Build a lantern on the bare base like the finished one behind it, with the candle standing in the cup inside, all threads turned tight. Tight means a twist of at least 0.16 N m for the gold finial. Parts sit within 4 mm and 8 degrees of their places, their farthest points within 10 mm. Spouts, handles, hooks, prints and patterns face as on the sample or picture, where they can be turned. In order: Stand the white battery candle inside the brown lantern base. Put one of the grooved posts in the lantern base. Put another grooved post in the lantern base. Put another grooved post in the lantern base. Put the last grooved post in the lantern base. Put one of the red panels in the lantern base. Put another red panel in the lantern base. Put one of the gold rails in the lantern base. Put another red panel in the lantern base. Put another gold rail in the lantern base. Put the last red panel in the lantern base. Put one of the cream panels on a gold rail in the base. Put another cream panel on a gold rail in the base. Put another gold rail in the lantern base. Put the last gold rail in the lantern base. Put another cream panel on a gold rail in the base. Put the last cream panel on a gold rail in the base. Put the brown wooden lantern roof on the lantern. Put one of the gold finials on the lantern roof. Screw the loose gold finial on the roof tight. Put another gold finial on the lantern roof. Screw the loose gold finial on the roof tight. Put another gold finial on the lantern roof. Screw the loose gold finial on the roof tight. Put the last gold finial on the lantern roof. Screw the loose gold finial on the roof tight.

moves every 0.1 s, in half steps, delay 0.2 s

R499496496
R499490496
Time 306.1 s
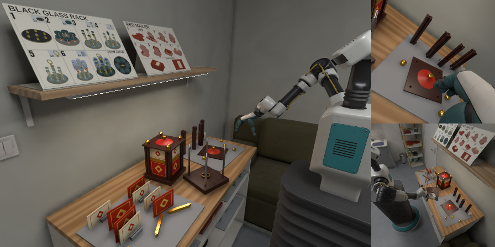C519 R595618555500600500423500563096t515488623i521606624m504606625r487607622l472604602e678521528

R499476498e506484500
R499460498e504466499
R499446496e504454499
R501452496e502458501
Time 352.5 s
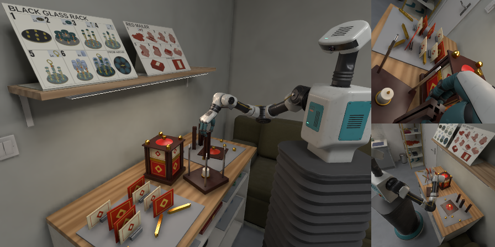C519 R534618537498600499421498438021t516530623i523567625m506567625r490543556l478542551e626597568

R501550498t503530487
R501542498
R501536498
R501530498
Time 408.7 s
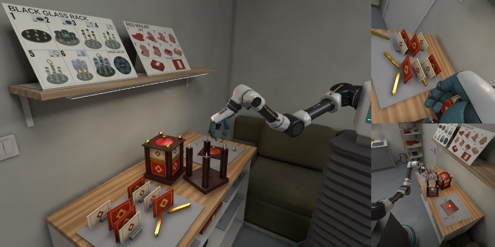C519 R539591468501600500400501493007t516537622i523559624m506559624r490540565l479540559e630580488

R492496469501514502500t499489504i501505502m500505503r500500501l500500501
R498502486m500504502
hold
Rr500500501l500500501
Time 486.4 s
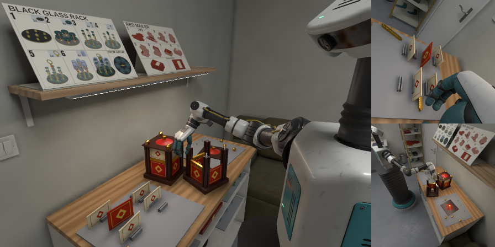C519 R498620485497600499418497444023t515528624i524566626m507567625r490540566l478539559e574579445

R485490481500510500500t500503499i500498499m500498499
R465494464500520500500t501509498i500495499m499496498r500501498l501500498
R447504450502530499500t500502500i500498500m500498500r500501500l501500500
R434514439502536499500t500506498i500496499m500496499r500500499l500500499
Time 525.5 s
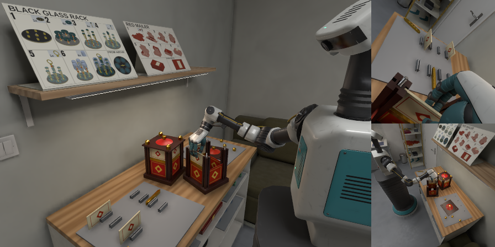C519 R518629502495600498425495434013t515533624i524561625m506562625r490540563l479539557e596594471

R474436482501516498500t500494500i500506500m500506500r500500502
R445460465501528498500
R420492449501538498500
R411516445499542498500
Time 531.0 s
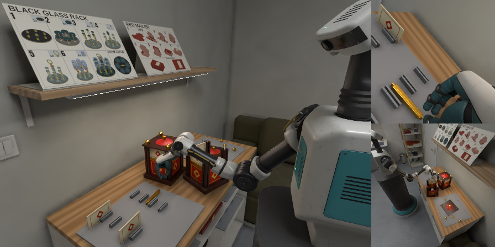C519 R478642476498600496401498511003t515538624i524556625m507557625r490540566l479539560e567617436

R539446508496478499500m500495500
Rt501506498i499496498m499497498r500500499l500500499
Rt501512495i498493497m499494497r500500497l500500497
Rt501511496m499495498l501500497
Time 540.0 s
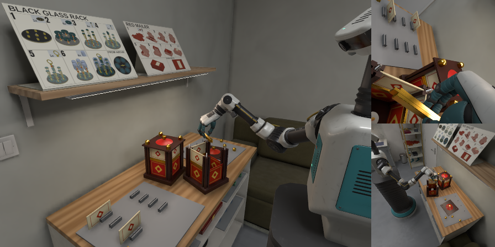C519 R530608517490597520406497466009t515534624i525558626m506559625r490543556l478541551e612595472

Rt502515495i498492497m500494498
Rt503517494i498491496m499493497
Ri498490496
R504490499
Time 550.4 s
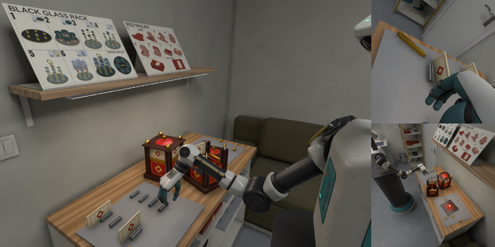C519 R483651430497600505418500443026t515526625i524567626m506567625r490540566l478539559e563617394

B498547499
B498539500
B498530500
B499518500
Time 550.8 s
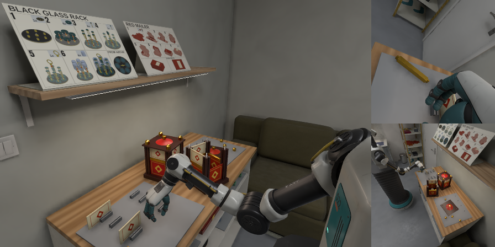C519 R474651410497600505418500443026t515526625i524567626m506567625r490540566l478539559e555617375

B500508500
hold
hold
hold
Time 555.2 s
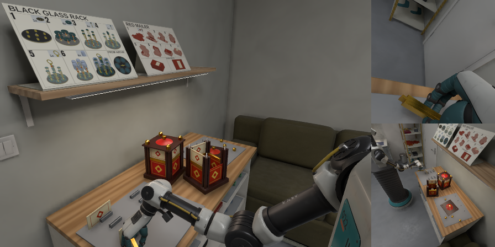C519 R461660391500600500413500451009t515535624i524558626m506559625r490540560l479540554e546617360

R558422576500530500500
R558424576500530500500r500501498l500501499
R558424576500528500500
R561426579500530500500
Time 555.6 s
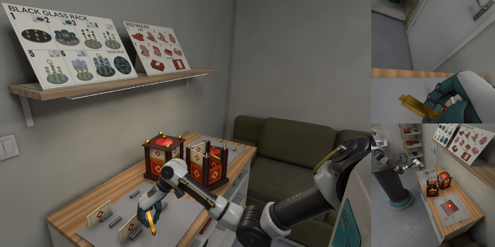C519 R474643408499600500404499473009t515535624i524558626m506559625r490540558l479540552e556619370

R561428579500530500500r499501499l500501499
R561428581500530500500
R561430581500530500500
R562432583500530500500r500502499
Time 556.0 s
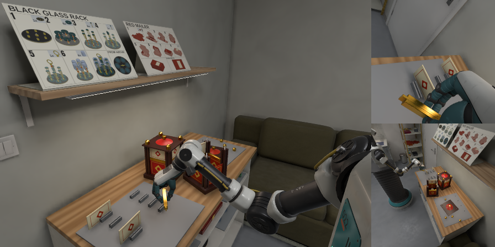C519 R485631422499600500400499490009t515535624i524558626m506559625r490541557l478541551e567616384

R562434583500530500500
R562434583500530500500
R563438582500528500500
R564440584501528502500
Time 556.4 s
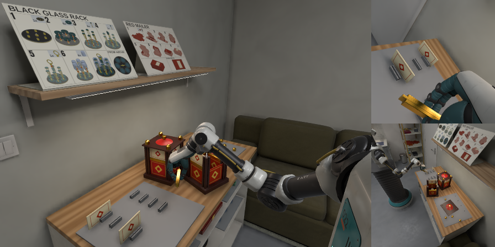C519 R497619439499600500401499511009t515535624i524558626m506559625r490543556l478542551e580607398

R566444584501530502500
R566444586502530499500
R567448588502530499500
R566452590502530499500
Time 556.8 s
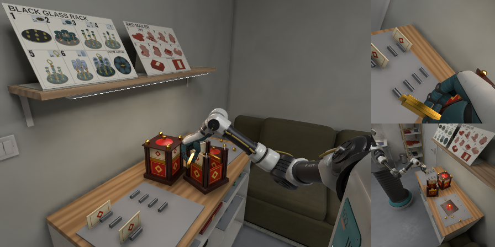C519 R511608457499600500405499531009t515535624i524558626m506559625r490543556l478542551e593594408

R568460592500530500500
R568468592501530502500
R571482595502530501500
R571496595502530499500
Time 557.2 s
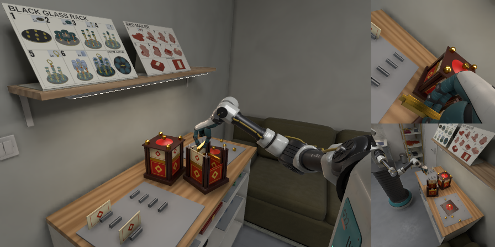C519 R524601475498600500413498550009t515535624i524558626m506559625r490543556l478542551e601583413

R567522588502530499500
R558552576502530499500
R544576555502528499500
R527586532502524499500
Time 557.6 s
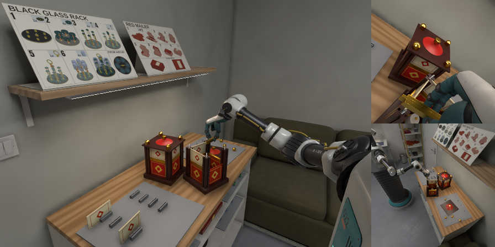C519 R538605493498600501425498566009t515535624i524558626m506559625r490543556l478542551e601581414

R514576513502520499500
R505552503502514499500
R501528498502508499500
hold
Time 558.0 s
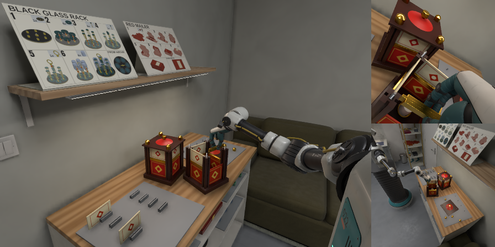C519 R541620498498600502435498576009t515535624i524558626m506559625r490543556l478542551e601586412

hold
Rt504518494m499491496
hold
hold
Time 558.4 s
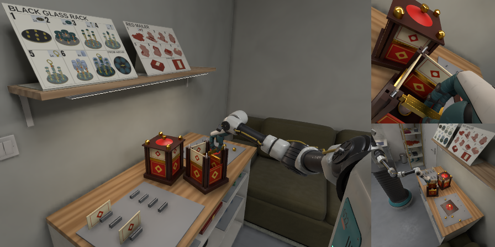C519 R541621498499600502436497577009t516535624i524558626m506559625r490543556l478542551e601587412

hold
hold
R499496496
hold
hold
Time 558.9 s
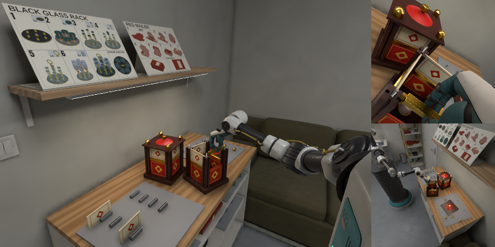C519 R541621498499600502436497577009t516535624i524559626m506558625r490543556l478542551e601587412

hold
R501496496501496502500
R500496494501492504500
R500500494
R501504496
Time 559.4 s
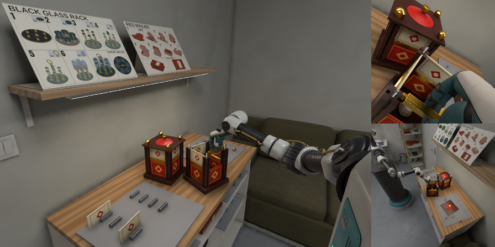C519 R541622498497600503434496575009t516535624i524559626m506558625r490543556l478542551e602587412

R501506498t502518493m500492496
R499506496
R499504496
hold
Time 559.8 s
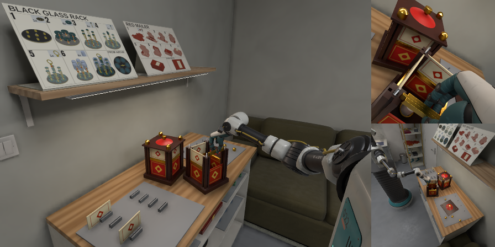C519 R541623498497600503434496575009t516535624i524559626m506558625r490543556l478542551e602587411

hold
hold
R501506496
R501518496
R501542496
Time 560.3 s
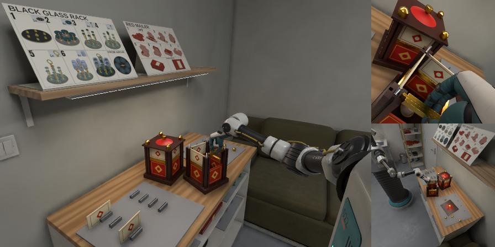C519 R541624498497600503434496575009t516535624i524559626m507558625r490543556l478542551e601588411

R501560496
R501566496
R501558496
R501544496
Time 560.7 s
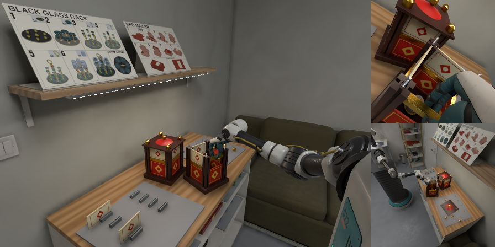C519 R541635498497600502434496575009t516535624i524559626m507558625r490543556l478542551e599592409

R501532496502498499500
R501522496
R501516496
R501508496t501518494
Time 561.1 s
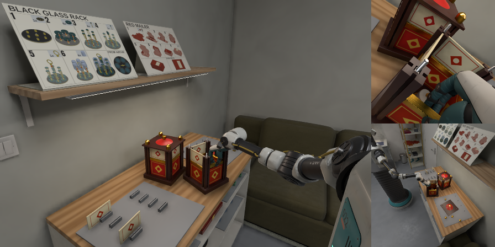C519 R541643498497600503433496574009t516535624i524559626m507558625r490543556l478542551e597595408

hold
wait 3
Rt500509497i499495498m500496498
Rt500499500i500499500m500499500
Rt500498500i500502500m500502500
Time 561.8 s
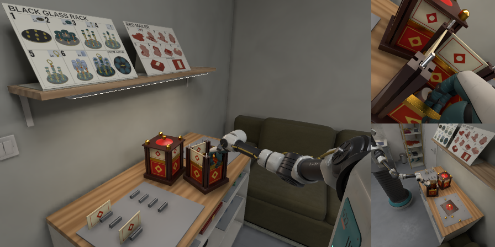C519 R541645498497600503433496574009t516535624i524559626m507559625r490543556l478542551e596595408

R501494496t500496500i500504500m500504500
Rt500494500i500507500m500507500r500499502l500499501
Rt499495500i499506500r500497503l501497503
Ri499503500r500498506l501498505
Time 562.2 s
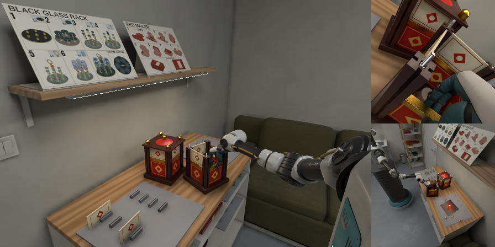C519 R541645498497600503433496574015t516531624i525562626m507562625r490543556l478541551e596595408

Rr500499504l500499503
Ri500499500l500500502
Rr500500502l500500502
R501490496
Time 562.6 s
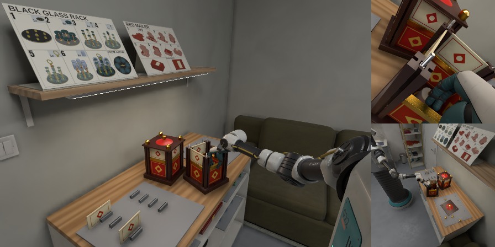C519 R541645498497600503433496574024t515527624i524567626m507567625r490540561l478539555e596595408

R501480496r500500502l501500502
R501460496r500500502l501500502
R501436498r500500502
R501412498r500500502l500500502
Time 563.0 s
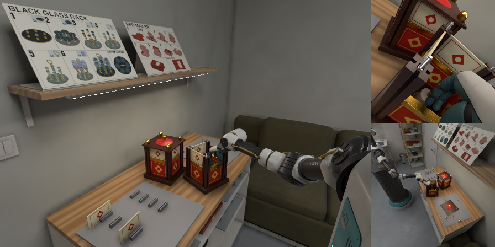C519 R541642498497600503433496574024t515527624i524566626m507567625r490540564l479539558e598594408

R499392496l500500501
R490388486t500502499i500497499m500499499
R474396472t500508499i499494499m499496499r500500499l500500499
R450426451t500502500i500498500m500499500r500500501l500501500
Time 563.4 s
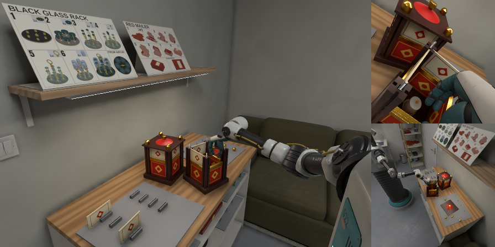C519 R540623498497600503433495574023t515528624i524565626m507566625r490540566l479539560e602587411

R429458434t500506498i500497499m500497499r500500499l500501499
R415490423t499499501i501500500m500498501r500500501l500500501
R412508420t500503499i500498499m500498499r500500499l501500500
R412516420t501508498i499495499m500496499r500500497l501500498
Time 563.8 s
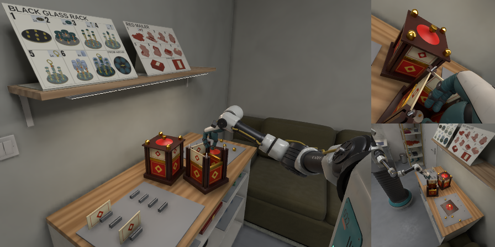C519 R528613487497600503433496574013t515533623i524561625m506563625r490540565l478539559e598590410

R415524421t500499501i500501501m500500501r500500501l501500500
R415526423i500503501m500501501l500500501
R417530423t499494502r500500502
R417530423500496500500
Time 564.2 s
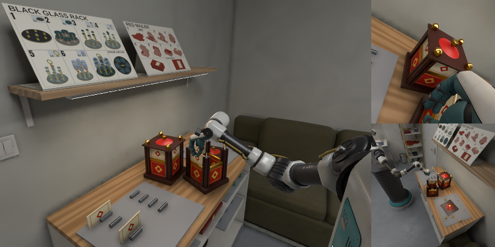C519 R510618472497600503433496574012t515534624i524561625m506562625r490540566l479539559e583602403

R417534423499490498500
R417536423498486499500
R417538423498486499500
R420538424500486500500
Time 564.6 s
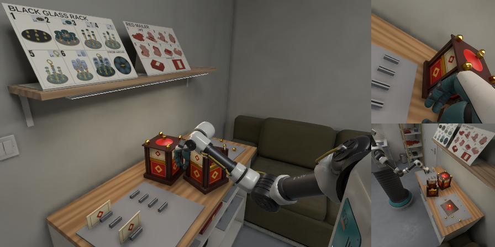C519 R494625457498600502429497571016t515531625i524562625m506562625r490540566l479539560e567610391

R418538425500484500500
R420542426499484498500
R420542426499486498500
R422544426499486498500
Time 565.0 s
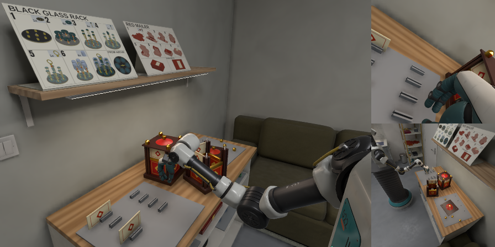C519 R477634443498600501422498563016t515531625i524562625m506562625r490540566l479539560e554613379

R423544428498486501500
R423546429500486500500
R423550428500486500500
R428548432500486500500
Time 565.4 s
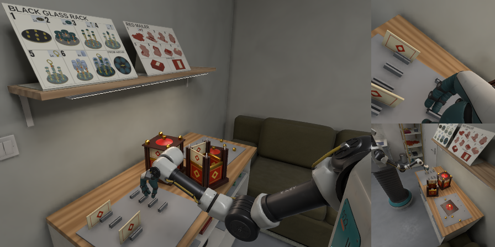C519 R461643429499600500417499555016t515531625i524562625m506562625r490540566l479539560e543612368

R439544442500488500500
R455534456500490500500
R471526470
R485514483500496500500
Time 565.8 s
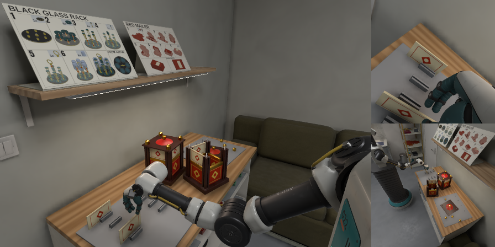C519 R448653418500600500412500548016t515531625i524562625m506562625r490540566l479539560e535608362

R496506493
hold
hold
hold
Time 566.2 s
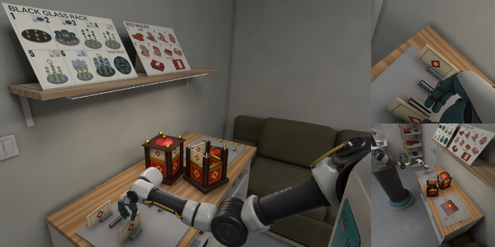C519 R446655416500600500411500546016t515531625i524562625m506562625r490540566l479539560e534607361

hold
R502496499
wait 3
R501502498
R501510498
R501524498
